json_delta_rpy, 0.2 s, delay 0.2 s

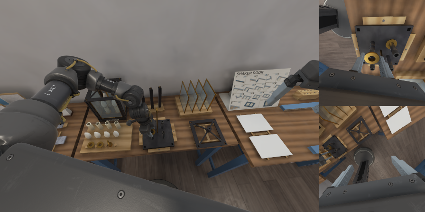R 428 -309 506, 0 0 -100, 0 -100 0, 110. L 418 141 121, 3 -23 -97, 99 11 0, 40. Base. Head 14 52. Camera 123 18 773, 60 15 -79, 25 -97 0

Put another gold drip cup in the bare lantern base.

{"left": {"position": {"x": -0.8, "y": -0.1, "z": -5.3}, "grip": 0.34}}
